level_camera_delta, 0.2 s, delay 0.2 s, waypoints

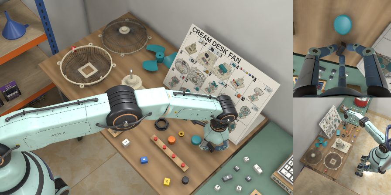R 252 1141 587, 1 100 1, 85 -1 53, 29, tips 0 -22 146, 20 11 146, -20 11 146. Base. Camera 1168, 0 81 58, 100 0 0

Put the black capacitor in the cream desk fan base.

R500502500499500501499t500499499i499500499m501500499 B500500500
